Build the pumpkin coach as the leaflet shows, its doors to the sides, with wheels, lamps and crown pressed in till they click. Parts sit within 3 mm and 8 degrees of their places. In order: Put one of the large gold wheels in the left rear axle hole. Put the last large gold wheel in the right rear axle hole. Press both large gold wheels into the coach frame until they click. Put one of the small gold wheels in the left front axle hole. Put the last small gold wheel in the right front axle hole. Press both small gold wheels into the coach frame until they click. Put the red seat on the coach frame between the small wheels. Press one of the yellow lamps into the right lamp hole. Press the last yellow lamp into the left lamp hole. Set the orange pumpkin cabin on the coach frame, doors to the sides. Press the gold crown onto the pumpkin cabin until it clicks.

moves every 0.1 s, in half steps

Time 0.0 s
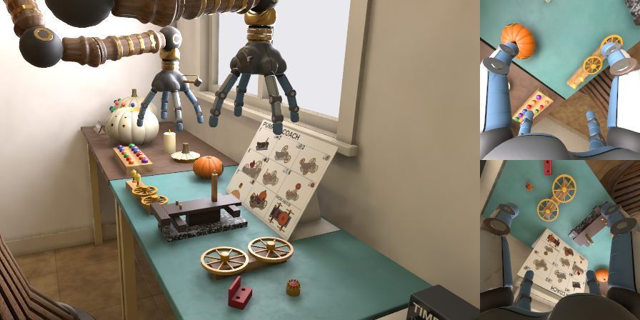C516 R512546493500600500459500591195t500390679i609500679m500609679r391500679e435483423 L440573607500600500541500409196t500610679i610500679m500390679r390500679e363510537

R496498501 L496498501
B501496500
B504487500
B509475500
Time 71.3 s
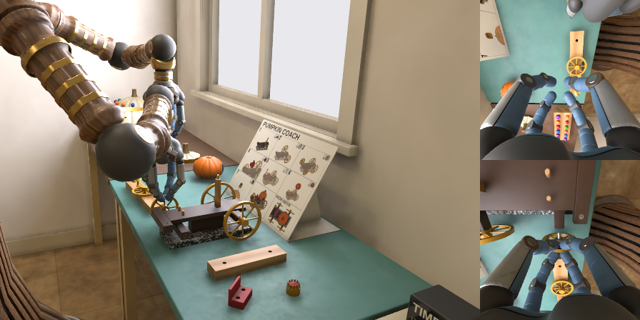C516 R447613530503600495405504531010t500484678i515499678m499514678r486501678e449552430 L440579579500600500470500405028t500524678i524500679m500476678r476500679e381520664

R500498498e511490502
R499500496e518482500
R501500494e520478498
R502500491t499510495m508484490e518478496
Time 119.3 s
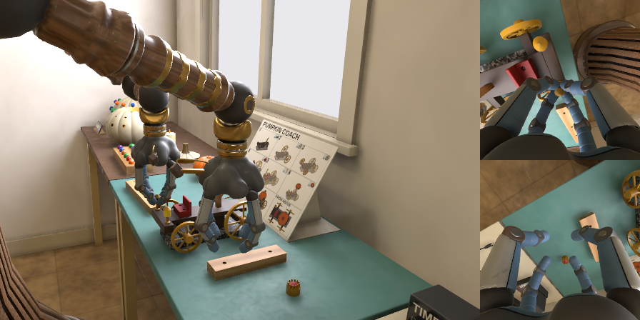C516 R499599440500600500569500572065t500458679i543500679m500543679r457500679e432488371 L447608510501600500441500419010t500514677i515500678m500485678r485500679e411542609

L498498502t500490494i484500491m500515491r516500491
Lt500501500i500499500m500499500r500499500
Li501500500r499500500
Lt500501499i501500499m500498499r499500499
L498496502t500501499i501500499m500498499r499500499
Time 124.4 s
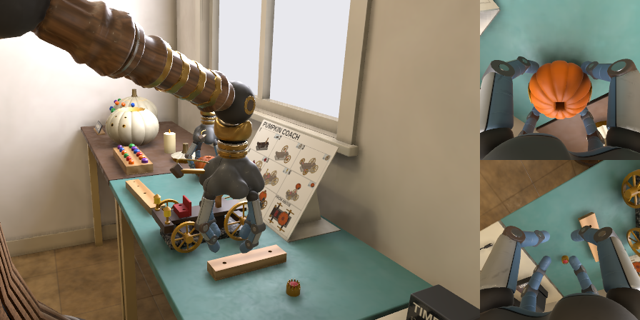C516 R499600440500600500569500572063t500459679i542500679m500542679r458500679e432488371 L472625637500600500419500442116t500567679i567500679m500432679r431500679e374529663

R524510505500502498500t500505500i494500500m500494500r510500500 L498482498r524500496
R547522511500504498500t500505500i495500500m500494500r505500500e543520532 L499466494
R570534514500508500500t500505500i495500500m500494500r504500500e558528545 L500450482500504500500
R592542518500510500500t500501499i497500499m500497499r502500499e567540558 L509448443500514500500
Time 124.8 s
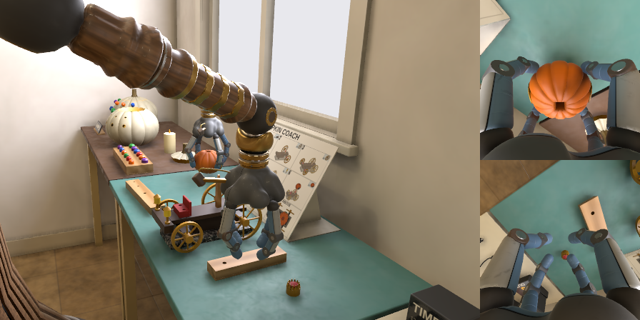C516 R512606443499600500572500569049t500466679i535500679m500535679r466500679e440492377 L473616634500600500417501444116t500567679i567500679m500432679r431500679e374526665

R603548522500510498500t500506497i490500496m500490496r511500496e572548569 L512454401500522500500e546480484
R604552519500510498500t500502499i498500499m500497499r502500499e571550575 L514456383500526500500e556482474
R593552517500510498500t500507498i491500497m500490497r508500497e563548577 L514454383500528500500e561484469
R558548512t500510496i486500494m500485493r513500494 L512454383498528500500e564482464
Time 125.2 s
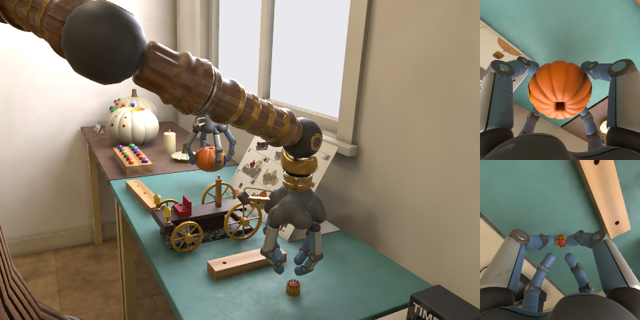C516 R534618447498600501577501564035t500472676i528500676m500526676r473500676e454502392 L477607608501600501407501462116t500567679i567500679m500432679r431500679e384522660

R522542508t500513495i482500492m500482491r518500492 L510456383498526500500e565484458
R502522502t500493503i508500504m500510504r491500504 L510454383498526500500e567484451
R496504501499502496500 L512456383498526500500e571482446
L515456385500526500500e571480440
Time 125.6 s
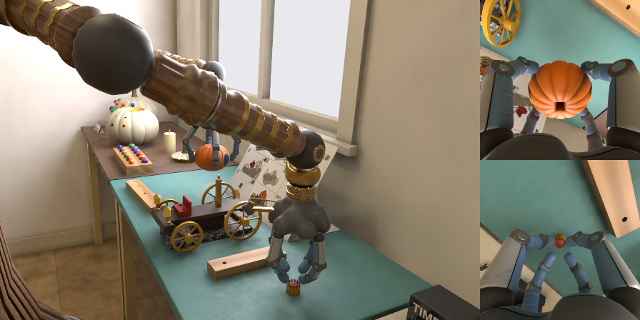C516 R535623447500600500578500563041t500469678i529500678m500529678r471500677e456506395 L480598582500600500402500481116t500567679i567500679m500432679r431500679e398517651

L514456383500526500500e570480434
L514456383498528500500e567478431
L513456385498528500500e565478427
L513456385500526498500e561476422
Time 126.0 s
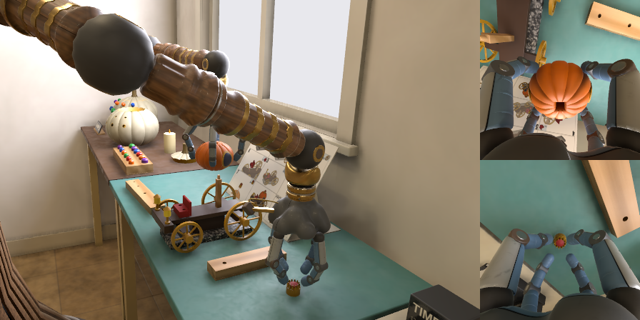C516 R536623447500600500578500563046t500467678i532500679m500533679r468500678e456506395 L483589559499600500400499500116t500567679i567500679m500432679r431500679e413512636

L515456385500526498500e560474416
L512456383498526500500e557472411
L513456385498526500500e550474408
L512460391500526498500e542476409
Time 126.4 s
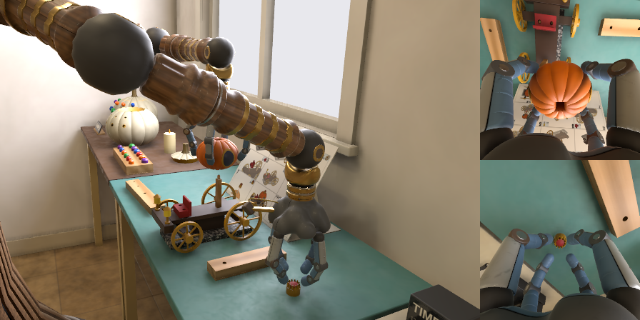C516 R536623447500600500578500563046t500467678i532500679m500533679r468500678e456506395 L487579530499600500403499523116t500567679i567500679m500432679r431500679e425506617

L509472406500522498500e534480417
L505492444498512498500
L500512482498504498500
L496514503
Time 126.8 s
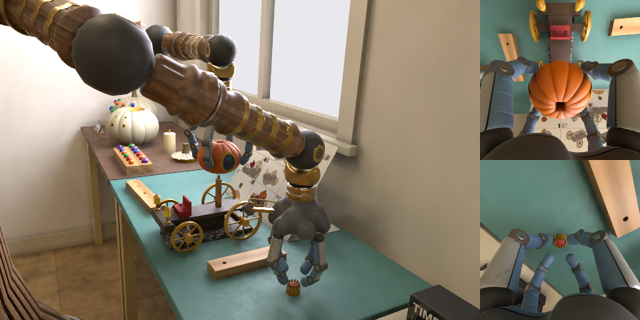C516 R536623447500600500578500563046t500467678i532500679m500533679r468500678e456506395 L489578519500600500405500531116t500567679i567500679m500432679r431500679e430504606

L495504503
hold
hold
hold
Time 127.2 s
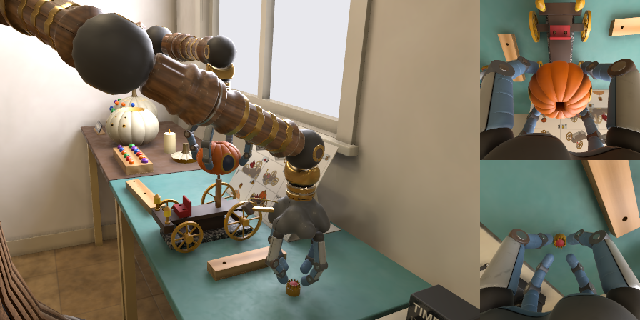C516 R535623447500600500578500563046t500467678i532500679m500533679r468500678e456506395 L489579519500600500405500531116t500567679i567500679m500432679r431500679e430505606

hold
R498508500 L498500502500502500500
R498518500 L498502502
R496524501 L496506503i477501496m498525496
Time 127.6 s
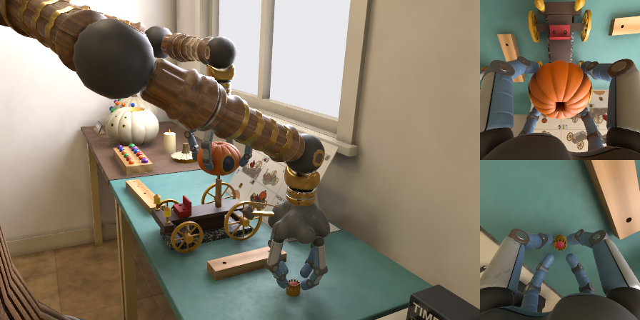C516 R536626447500600500578500563046t500467678i532500679m500533679r468500678e456508396 L489580519500600500405500531116t500567679i567500679m500432679r431500679e430505606

R496526501 L496510503502502500500
R496524501 L496518501
R498516500t500502500i498500500m500498500r502500500 L498528500
R498508500t500508500i492500500m500492500r508500500 L496538501
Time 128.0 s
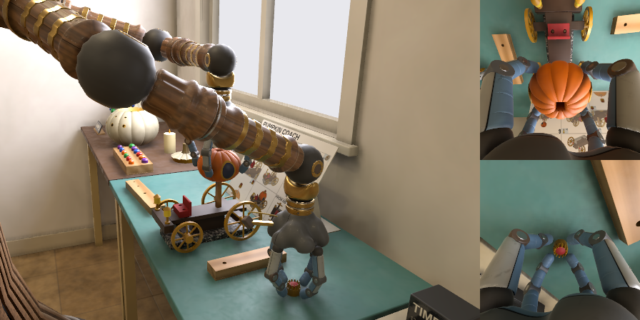C516 R536631447500600500578500563044t500468679i531500679m500532679r468500679e456511398 L489585519500600501405500532116t500567679i567500679m500432679r431500679e429507605

Rt500511500i488500500m500488500r511500500 L496548501e496524489
Rt500511500i488500500m500488500r512500500 L496558501e495526487
R498498500t500502499i497500498m500497498r503500498 L498562500500500498500e495528485
Rt500505496i490500494m500490494r510500494 L498558500e495528485
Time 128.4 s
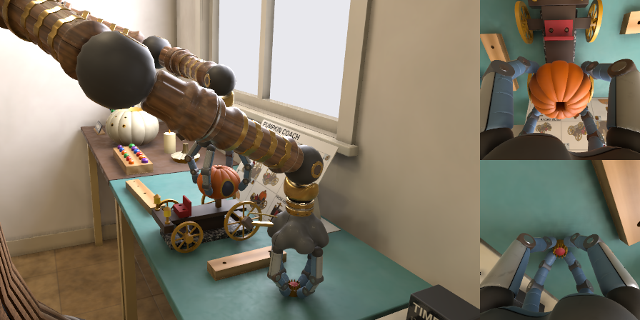C516 R536631447500600500578500563029t500476679i524500679m500524679r476500679e456512398 L489599519500600500405500532116t500567679i567500679m500432679r431500679e428513603

Rt500511493i482500489m500482489r518500489 L496550501e495524485
Rt500515492i478500488m500478488r522500488 L496532503
Rt500514493m500480489 L496518501
L496506503
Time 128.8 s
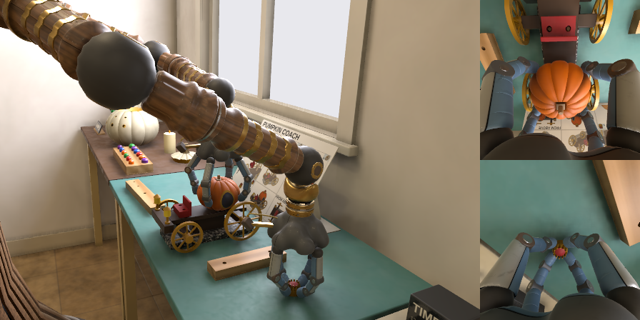C516 R536632447500600500578500563025t500478677i523500678m500522678r478500678e456512398 L489606519500600500405500532116t500567679i567500679m499432679r431500679e427517602

Ri479501488r520499489
Rm499480489
hold
L498500500t500488498i483501497m499519497r519499497
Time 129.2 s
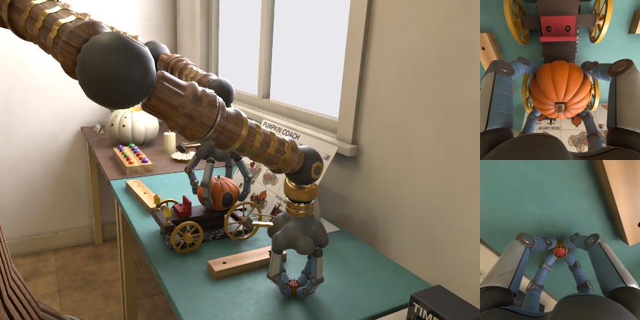C516 R536631447500600500578500563025t500478678i523500678m500522678r478500678e456512398 L489606519500600500405500532116t500567679i567500679m499432679r431500679e427517602

R496490503 L498498500t500496500i494500500m500506500r506500500
R496478503 Lt500501500i501500500m500499500r499500500
R496460503 Lt500501500i501500500m500499500r499500500
R492442510e507470492 L496498501t500501500i502500500m500499500r499500500
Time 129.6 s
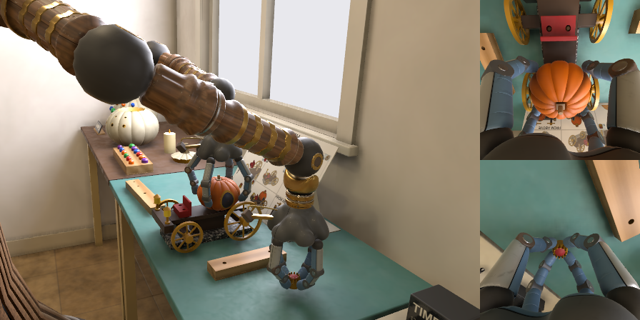C516 R535626447500600500578500563025t500478678i523500678m500522678r478500678e456510396 L489606519500600500405500532121t500570679i569500679m499430679r429501679e427517602

R477420529e508454488 Lt500502500i502500500m500498500r498500500
R465404550e508448488 Lt500506500i506500500m500495500r495500500
R461398559e511446494 L496492503t500508500i508500500m500492500r492500500
R460398562e509450496 L496486503t500506500m500494500r495500500
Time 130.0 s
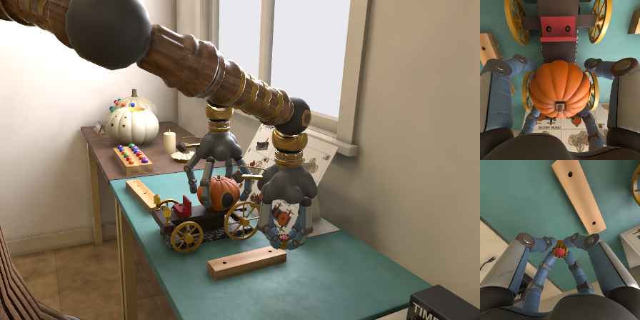C516 R529605458501600500578499563025t500478678i523500678m500522678r478500678e456497392 L489605519500600500405500532133t500576679i575500679m499424679r423501679e427517602

R458398562e510450500 L498478500
R458400562e513452505 L498468500
R455414567e517460513 L493450506
R448432576e521474520 L486438519
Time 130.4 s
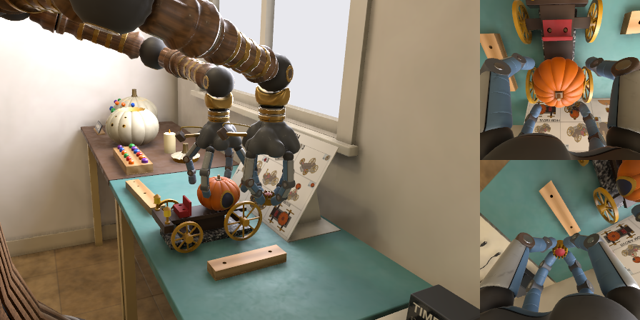C516 R519586472501600500578499563025t500478678i523500678m500522678r478500678e458486392 L488596520501600500405500532136t500578679i577500679m499422679r422501679e427514604

R441456588e529484533 L470448551
R437478599e536500544 L452466584
R434490604e536510548 L442480604
R432496604e541514559 L439486609
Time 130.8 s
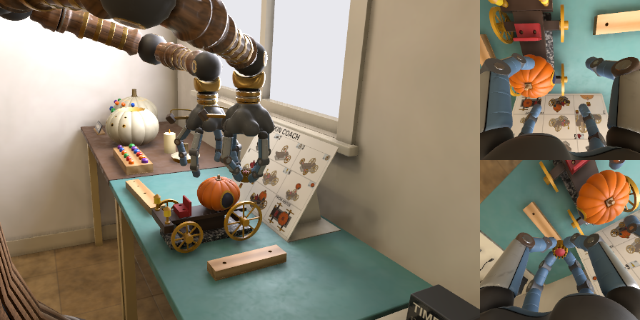C516 R506581494501600500578500563025t500478678i523500678m500522678r478500678e464483399 L478589539501600500405501532136t500578679i577500679m499422679r422501679e421511623

R429500603e542516565 L435492610
R431500600e541520567 L435498608
R436500593i479502488m498480489r520498489e537522570 L437504607
R443506581e532522567 L437512607
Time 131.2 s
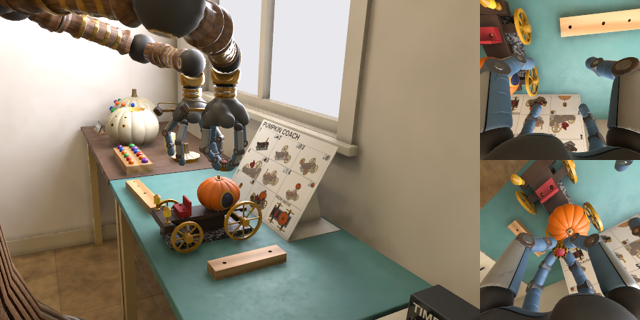C516 R493582513501600500578500563025t500478678i522500678m500522678r478500678e473487413 L466589559501600500405501532136t500578679i577500679m499422679r422501679e406512645

R465516550e520522547 L438520607
R486522519e508518521 L440526602
R496512503e501512506 L452520582
Re501508506 L465514556
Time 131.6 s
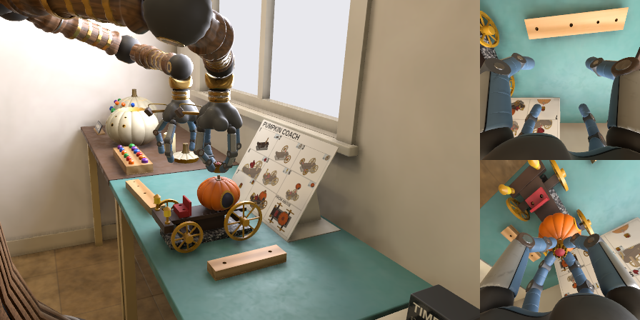C516 R488585520500600500578500563025t500478678i522500678m499522678r477500678e475490419 L453594582501600500405501532136t500578679i577500679m499422679r422501679e388513662

L481506528
R498500498 L494502509
hold
hold
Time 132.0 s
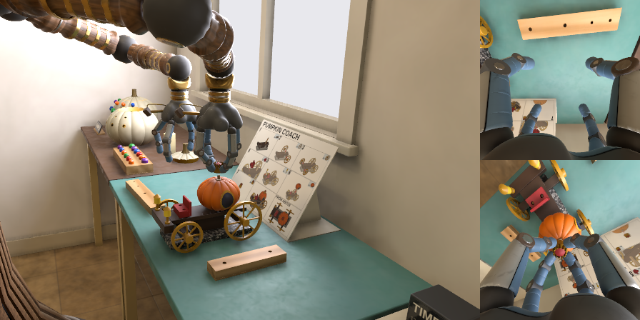C516 R489585519500600500578500563025t500478678i522500678m499522678r477500678e475490419 L452595585500600500405500532136t500578679i577500679m499422679r422501679e385513664

R498500500
R498502500
R498504500
R498506500
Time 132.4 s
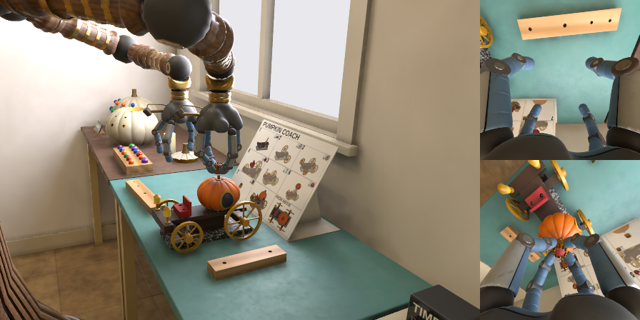C516 R489586519500600500578500563025t500478678i522500678m499522678r477500678e475490419 L452595585500600500405500532136t500578679i577500679m499422679r422501679e385513664

R498510500
R498512500
R498512500
R498508498t500514492i479500488m500481489
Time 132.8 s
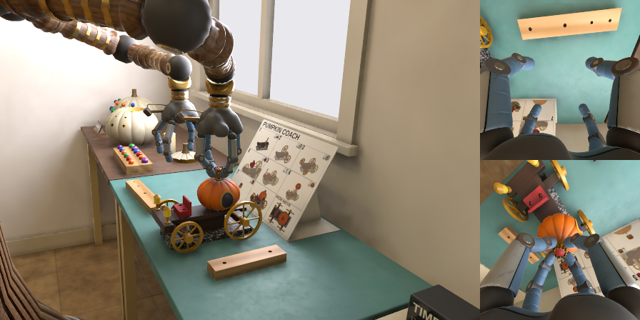C516 R489589519500600500578500563025t500478678i522500678m499522678r477500678e475492419 L452595585500600500405500532136t500578679i577500679m499422679r422501679e385513664

R498504498
hold
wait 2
R498500500t500523486i467501478m499468479r533499478
R498504500t500534475i453500461m500454463r547499462
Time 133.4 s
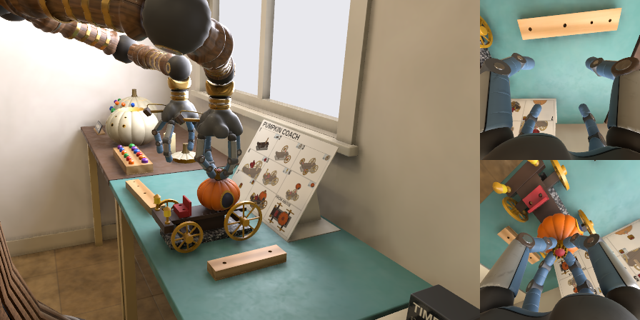C516 R489590519500600500578500563024t500478677i522500677m500522677r478500677e475493419 L452595585500600500405500532136t500578679i577500679m499422679r422501679e385513664

R496512501t500534474i452500459m500453461r547499460
R496518501r547499460
R498522500i453500460
R498530500t500532476m500452460r547500460
